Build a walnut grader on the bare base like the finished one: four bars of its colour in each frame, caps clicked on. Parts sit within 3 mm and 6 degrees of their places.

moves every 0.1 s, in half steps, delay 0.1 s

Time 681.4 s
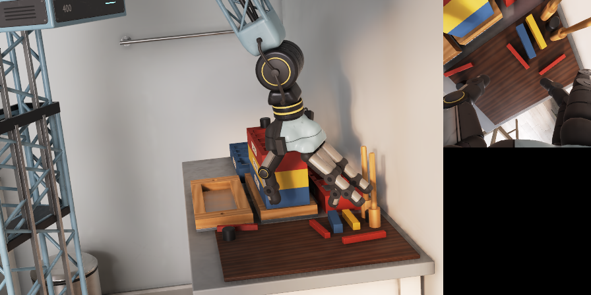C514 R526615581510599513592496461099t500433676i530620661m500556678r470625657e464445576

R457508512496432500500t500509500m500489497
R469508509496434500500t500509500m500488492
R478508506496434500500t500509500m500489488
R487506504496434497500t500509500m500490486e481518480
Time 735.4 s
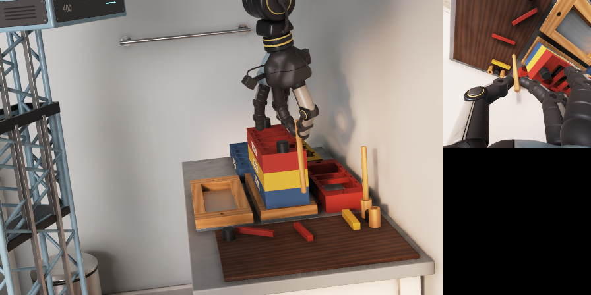C514 R523584604515598516448494585008t500482675i530600673m500513678r470601674e428448555

R371514541501502502500e445462491
R373512540e445468492
R374512539e447476492
R391514538e450490489
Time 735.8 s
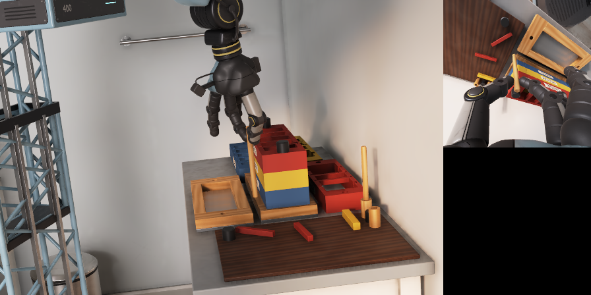C514 R495587613515598516449494586008t500482675i530600673m500513678r470600674e417441553

R417518530
R448524517
R477530507
R495526503
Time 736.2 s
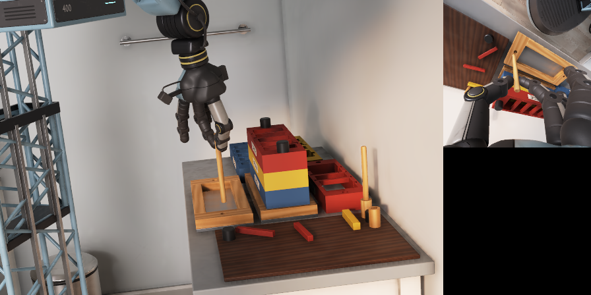C514 R485591616515598516449494586008t500482675i530600673m500513678r470600674e412443551

hold
R500504500
R500500500
hold
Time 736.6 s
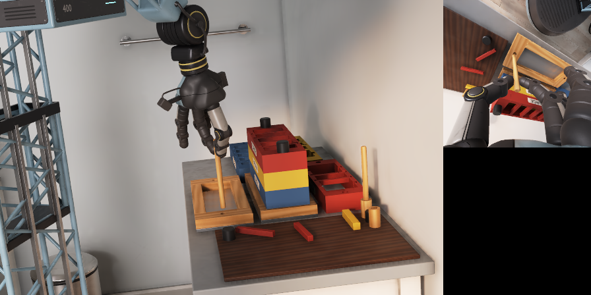C514 R485593616515598516449493586008t500482675i530600673m500513678r470600674e413444551

hold
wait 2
R500506500502500499500
R500512500504500500500
R500516500
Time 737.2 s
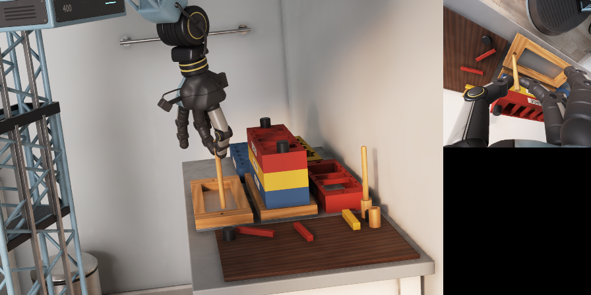C514 R485594616515597518449492586008t500482675i530600673m500513678r470600674e412445550

R500514500
R500514500e497518495
R500514500
R500518500
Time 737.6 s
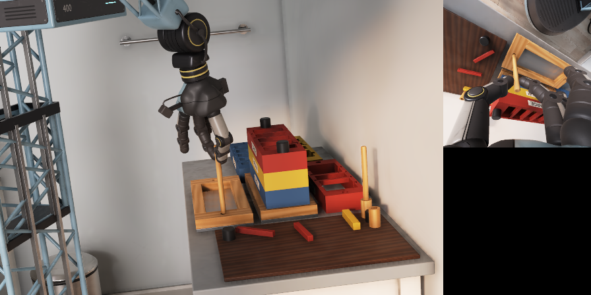C514 R485597616515597518449492586008t500482675i530600673m500513678r470600674e412449550

R500520500
R501522502
R500520500
R500514500
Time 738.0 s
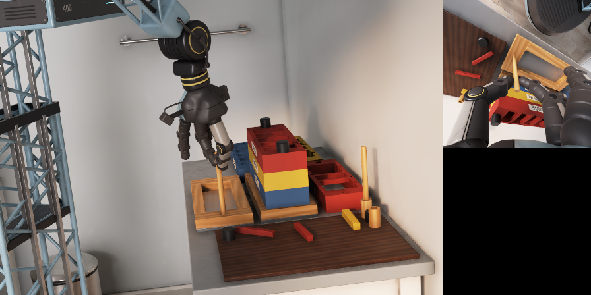C514 R485602616514597518449491586008t500482675i530600673m500513678r470600674e414452549

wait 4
Rt500502500m500496499
Rt500499500m500499500
Rm500501500
R500500500
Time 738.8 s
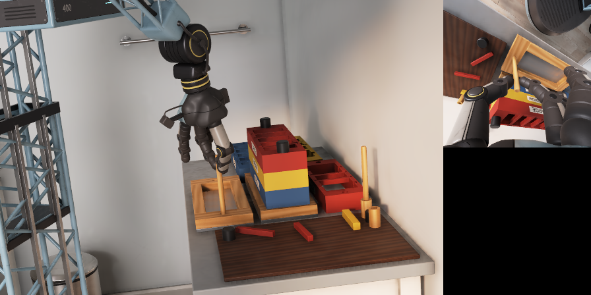C514 R485602616515597518449492586010t500481675i530600673m500515679r470600674e414453549

Rt500499500m500501500
Rm500501500
Rt500495500i500502499m500506500r500502499
Rt500493500i500512493m500508499r500513492
Rt500495500i500518489r500515490
Rt500498500i500518488m500503500r500517488
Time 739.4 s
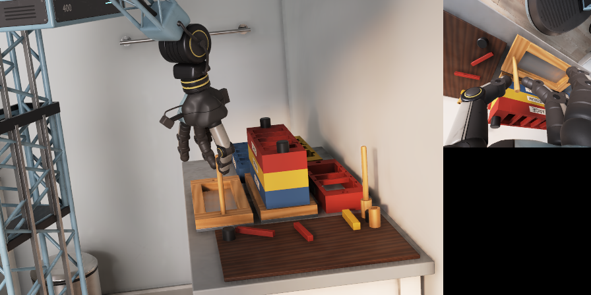C514 R485602616515597518449492586024t500475676i530614665m500522678r470613666e414453549

Ri500513491r500513490
Ri500507494
Ri500504497r500504496
Rr500502498
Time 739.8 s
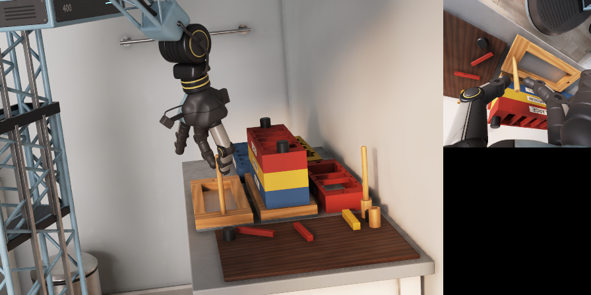C514 R486602616515597518449492586024t500475676i530623658m500522678r470623659e414453549

Rr500502498
hold
hold
R500484500e494486501
R502464499e491470504
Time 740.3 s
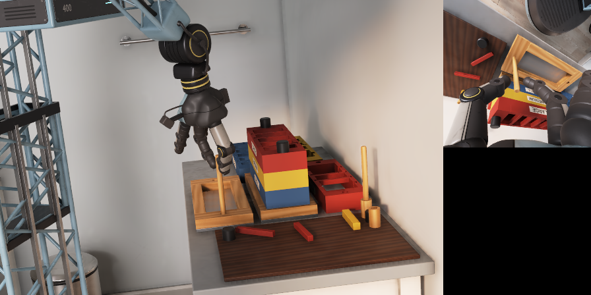C514 R485602616515597518449492586024t500475676i530624657m500522678r470624657e414452549

R513434498500502500500e489442510
R530418497500504500500e500428518
R570434493500508500500e528448520
R607464486500512500500e556484519
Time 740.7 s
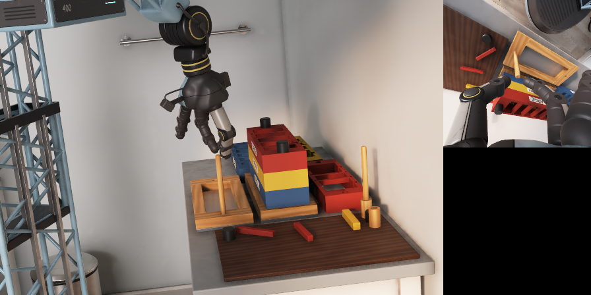C514 R489589615515597518451492587024t500475676i530624657m500522678r470624657e414441552

R632488482500514500500e572516516
R638494481500516500500e578526518
R634496483500518500500e581532520
R636494482497518499500e580532523
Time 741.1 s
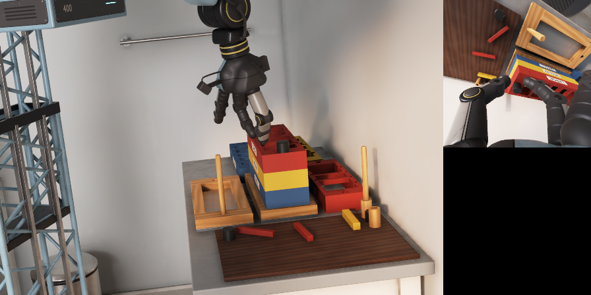C514 R515586612516597516460491591024t500475676i530624657m500522678r470625657e429445556

R635496481497516499500e576536523
R635496481497516499500e578536528
R633496481499516498500e578536531
R632498482497516499500e578536536
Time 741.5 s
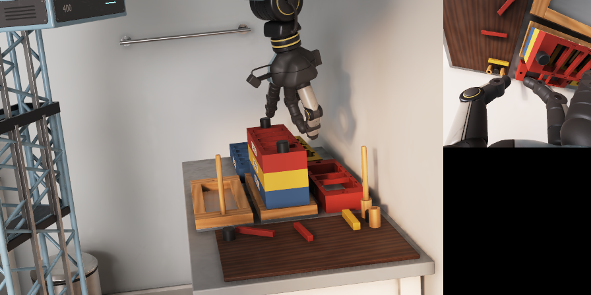C514 R542585609517598514471492595024t500475676i530624657m500522678r470625657e444453561

R615510486497514499500e570540535
R591524486496512497500e560542531
R553536490498508496500
R520536495
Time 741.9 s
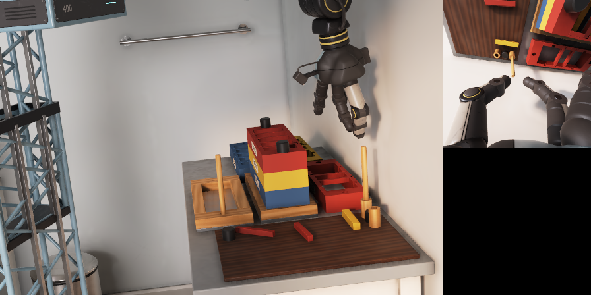C514 R563588606518598512479492598024t500475676i530624657m500522678r470624657e456461567

R501526497
hold
R498502501
hold
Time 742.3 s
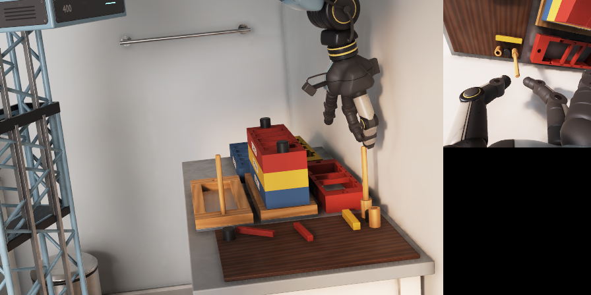C514 R565592606519597511480493598024t500475676i530624657m500522678r470625657e457463567

hold
hold
hold
R500510500
R500522500
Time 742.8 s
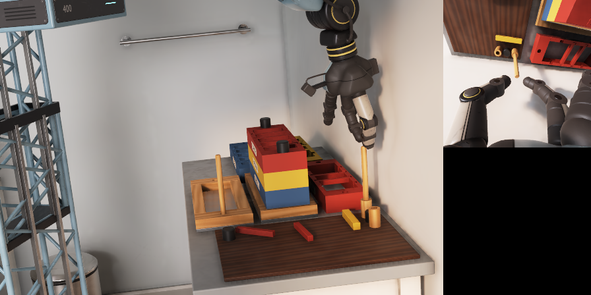C514 R564592606520597511480493598024t500475676i530624657m500522678r470625657e457463567

R500534500498500501500
R498540501
R498538501e505526502
R498530501
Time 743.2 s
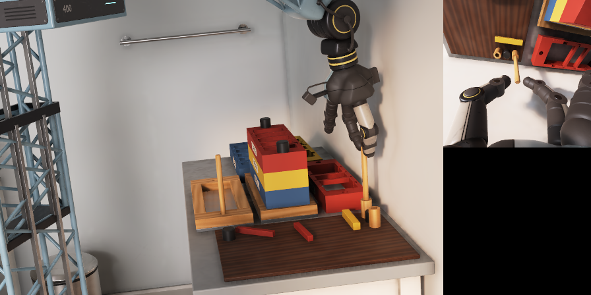C514 R564599606519598510480493598024t500475676i530624657m500522678r470625657e459468568

R500516500
hold
hold
Rt500501500m500498500
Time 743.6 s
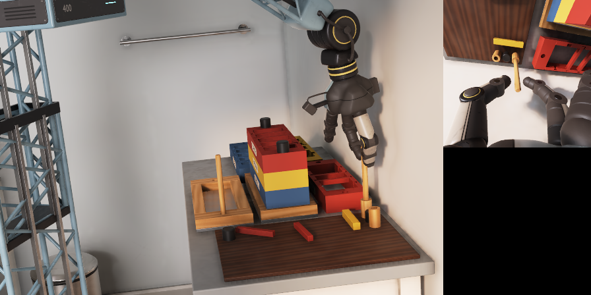C514 R564602606519598510480494598024t500475676i530624657m500522678r470625657e460469568

Rt500505500m500495500
Rm500495500
Rt500505500m500495500
Rt500505500m500495500
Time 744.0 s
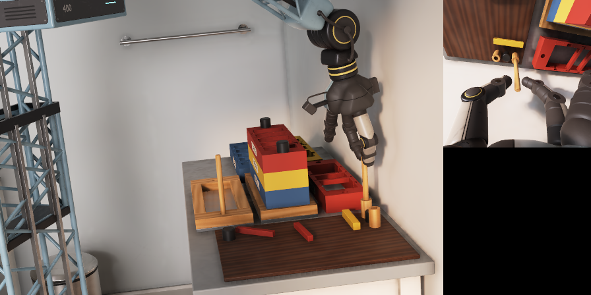C514 R564602606519598510480494598016t500479676i530624657m500518678r470625657e460469568

Rt500505500m500495500
Rt500504500m500494500
Rt500501500m500497499
Rt500503499i500498502m500493497r500496503
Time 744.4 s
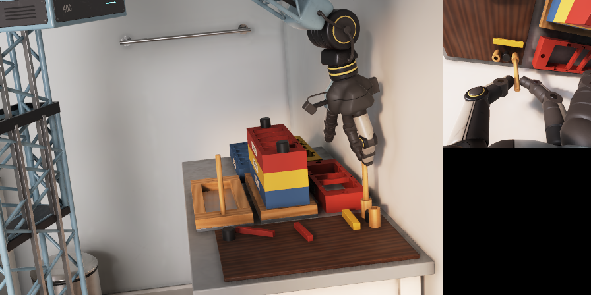C514 R564602606519598510480494598009t500482676i530624657m500514679r470625657e460469568

Rt500504498i500494505m500492496r500493506
Rt500506498i500491507m500491497r500492506
Ri500492506m500492497r500492506
Ri500492506r500492506
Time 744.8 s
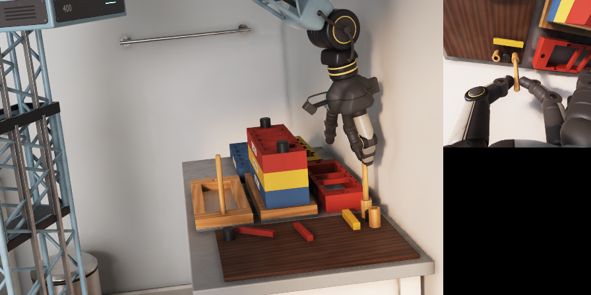C514 R564602606519598510480494598007t500483676i530617663m500513678r470617663e460469568

Ri500492505r500492505
Ri500492505r500492505
Ri500492505r500492505
R500490500i500492504
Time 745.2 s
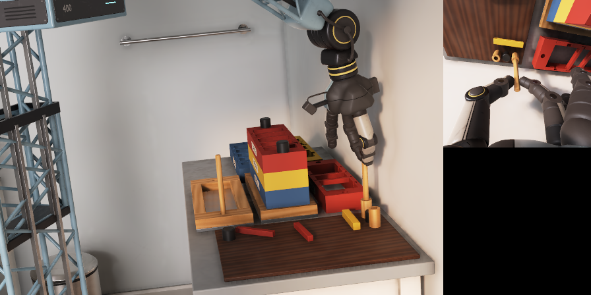C514 R564602606519598510480494598007t500483676i530608670m500513678r470607669e460469568

R500474500i500494503r500494503
R500454500
R499440498e489460496
R499426498e483458493
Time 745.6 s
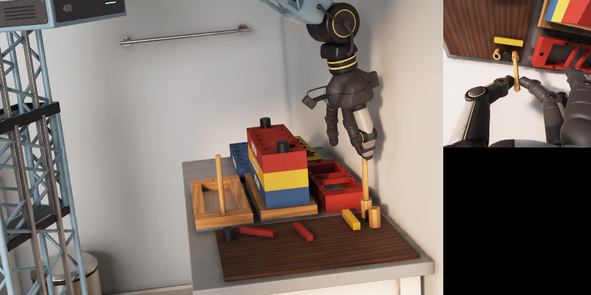C514 R564596606519598510480494598007t500483676i530601673m500513678r470601673e458463568

R497418499e481452494
R471430496e467444487
R423458493e443444474
R380486487e420446464
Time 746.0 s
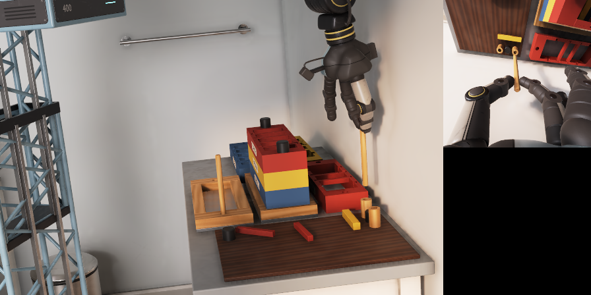C514 R561582606519598510480494598007t500483676i530601673m500513678r470600673e451453565

R361498485e407448461
R359504489e410454466
R359508498e413458472
R360508509e418458478
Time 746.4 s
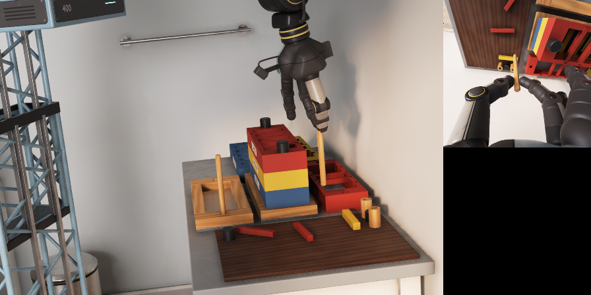C514 R534581603520597510480494598007t500483676i530601673m500513678r470600673e433442558

R361508521e429460486
R366510541e442466491
R373510560e452476492
R384510577501502502500e464496491
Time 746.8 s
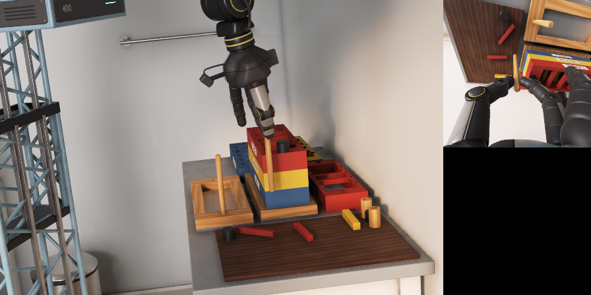C514 R504583610520597510480494598007t500483676i530601673m500513678r470600673e421435556

R395510589e473518486
R410510607e489542483
R427510618e510560484
R444510627e538576490
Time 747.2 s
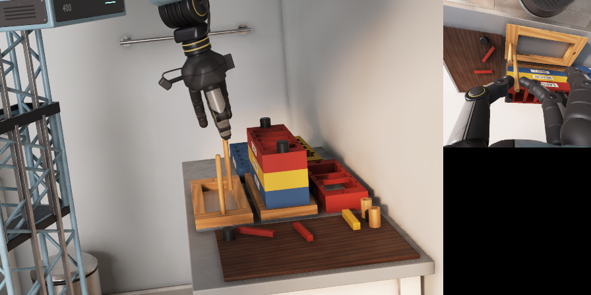C514 R486585627520597510481494598007t500483676i530601673m500513678r470600673e417443552

R461508635e567584501
R477508638e594594514
R492506642e617594530
R500506640e630594548
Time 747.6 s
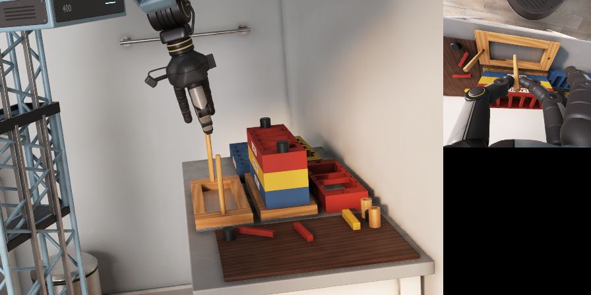C514 R479586657519598510481494598007t500483676i530601673m500513678r470600673e434461555

R505506638e634588559
R504508623e620582564
R505512596
R503520561502500499500
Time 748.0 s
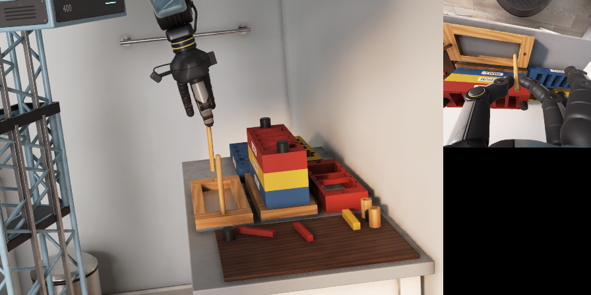C514 R479588679519598510481494598007t500483676i530601673m500513678r470600673e458477567

R500528527
R498526505
R499514498
hold
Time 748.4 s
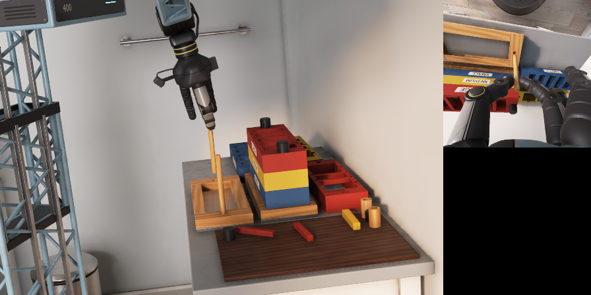C514 R479593685519598510481493598007t500483676i530601673m500513678r470600673e461482570

hold
hold
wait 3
R500508500
R497516499
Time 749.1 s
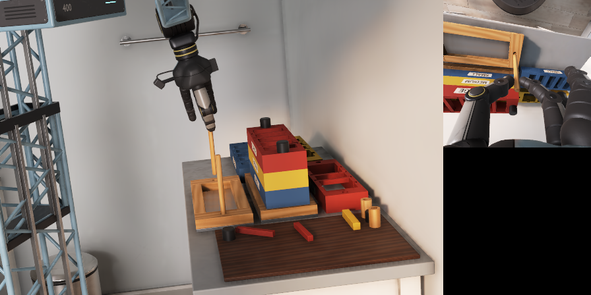C514 R479593685519598511481493598007t500483676i530601673m500513678r470600673e461482570

R497520499
R500516500
R500514500e498516501
R500514500e498516501
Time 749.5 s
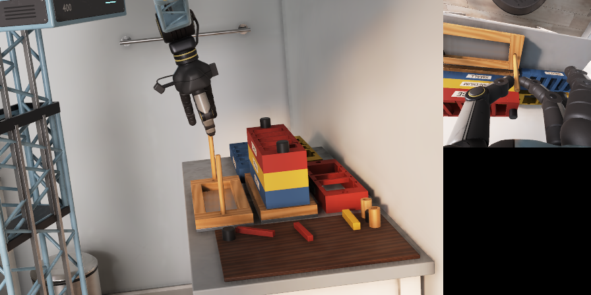C514 R479596685519598511481493598007t500483676i530601673m500513678r470600673e461485570

R500516500e498516501
R500518500e499518503
R500520500
R498520501
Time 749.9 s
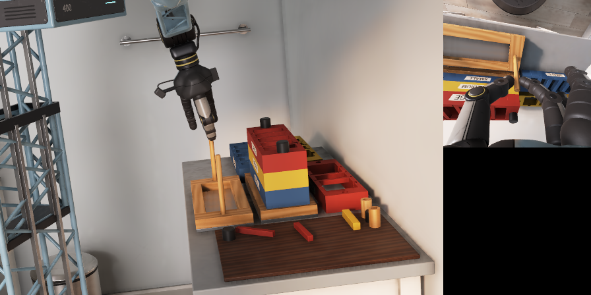C514 R479600685519598510481493598007t500483676i530601673m500513678r470600673e461489570

R500512500
hold
hold
hold
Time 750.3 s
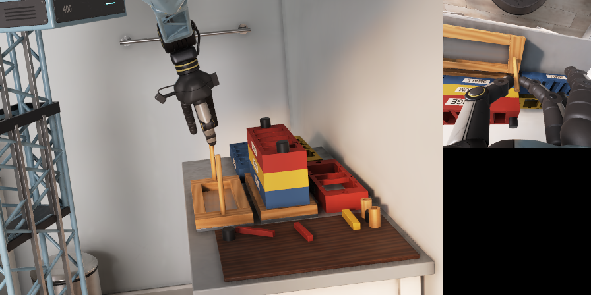C514 R479602685519598511481493598008t500483676i530601673m500514679r470600673e461490570

hold
Rt500503499m500496499
Rt500499500m500499500
Rm500501500
Rt500499500
Rt500499500m500501500
Rt500499500m500501500
Rt500495500i500502499m500505500r500502499
Rt500493500i500512493m500507500r500512494
Rt500495500i500515491r500517489
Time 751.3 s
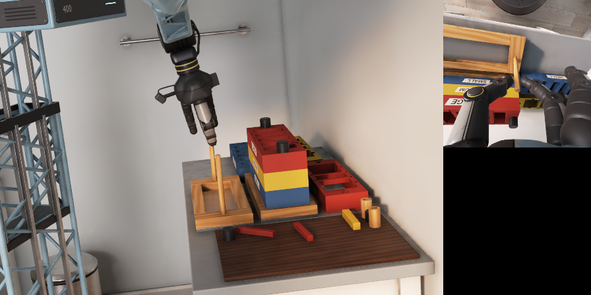C514 R479602685519598511481493598018t500478676i530605671m500519679r470604671e461490570

Ri500515490r500517488
Ri500512491m500501499r500512491
Ri500509493
Rr500504497
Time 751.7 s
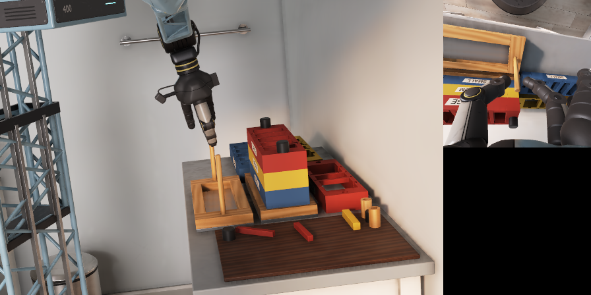C514 R479602685519598511481493598023t500475676i530622659m500522678r470622659e461490570

Rr500502498
Ri500501499
Rr500501499
hold
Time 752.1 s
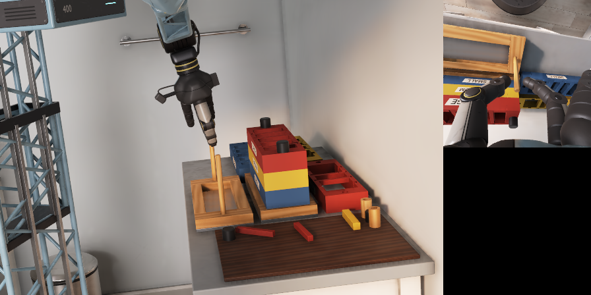C514 R479602685519598511481493598023t500475676i530624658m500522678r470624657e461490570

hold
hold
R500482500
R500462500
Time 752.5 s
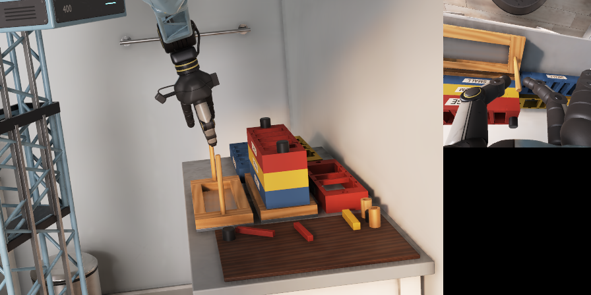C514 R479601685519598511481493598023t500475676i530623658m500522678r470625657e461489570

R505428497e499438494
R516406492e494416492
R548406474e481396485
R579428457m500501500e472400483
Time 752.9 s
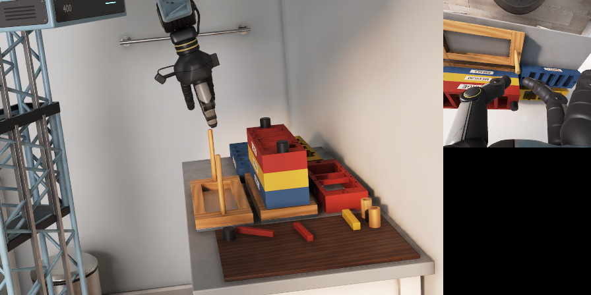C514 R483585683520598511481493598024t500475676i530623658m500522678r470625657e460474568

R609468440i500502498e471428487
R618502431499502503500e479460488
R617522425e485480492
R614524420499502503500e491486495
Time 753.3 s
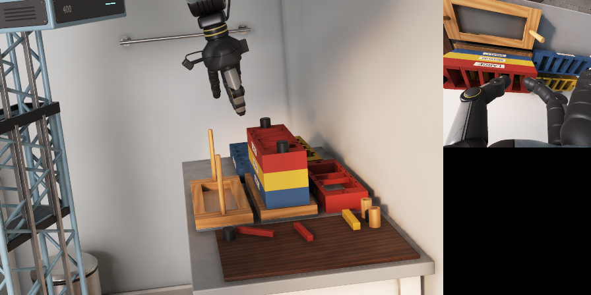C514 R505582670518598510482493598024t500475676i530623659m500523678r470625657e455463566

R608526411500502504500e495490498
R604524407498502505500e496496497
R599526402499504507500i500503497e500508500
R594526401497504508500e502516499
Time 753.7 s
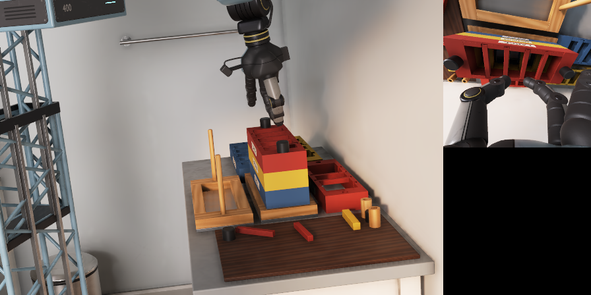C514 R526588652514599509483493598024t500475676i530623659m500523678r470625657e455462566

R589526394497504508500e504524500
R585526392497504508500e504524500
R578526386497504508500e508530503
R572526383497504508500e508538503
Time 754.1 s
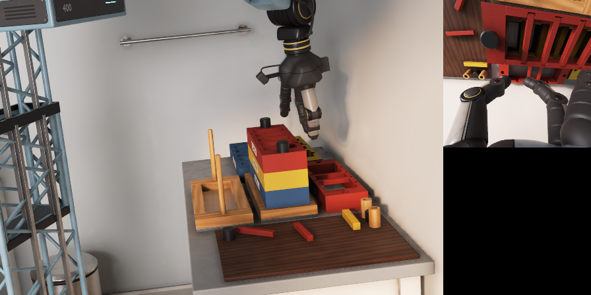C514 R545594628507599508487493599024t500475676i530622659m500523678r470625657e456468566

R564528380498504510500e505540502
R556538379497504508500e512546505
R547562392497504508500
R539588412e525576519
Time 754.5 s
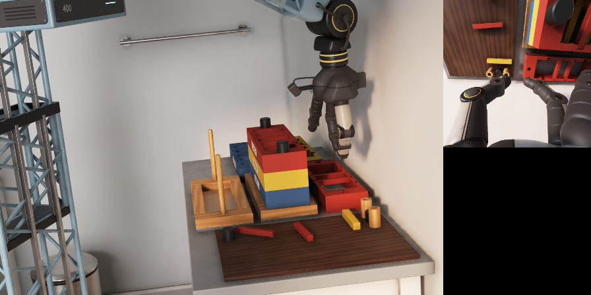C514 R555601607501600508489492599024t500475676i530622659m500523678r470625657e458478567

R524608444497502504500e525582523
R512610470e520578523
R505586491e517558521
R502558499e509538513
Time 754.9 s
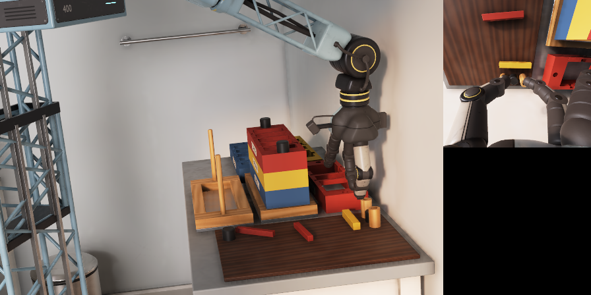C514 R559621599499600508490492599024t500475676i530622659m500523678r470625657e462493572

R499530503
hold
hold
hold
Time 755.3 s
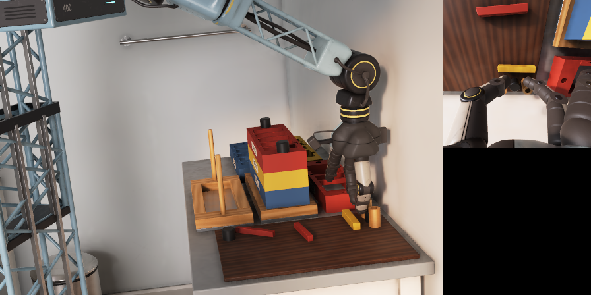C514 R559625599499600507490493599024t500475676i530622659m500523678r470625657e462495572

hold
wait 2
R500508500
R500516500
R500524500
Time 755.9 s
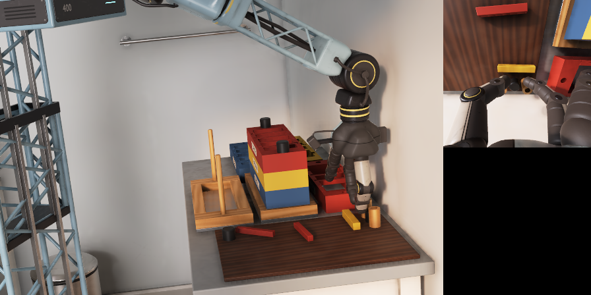C514 R559626599499600507490493599024t500475676i530622659m500523678r470625657e463496573

R500520500502500499500
R496514500
R491504500
R489500501
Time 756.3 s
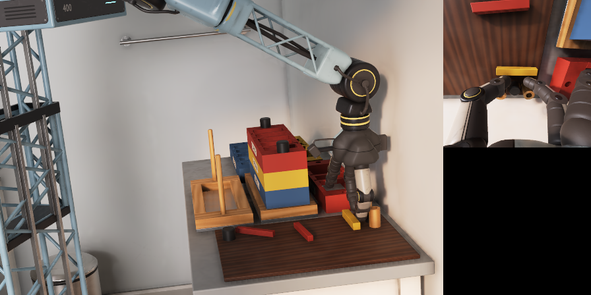C514 R558629599500600507490493599024t500475676i530622659m500523678r470625657e462498573

R489500501
R488500499
R488500497
R488500497
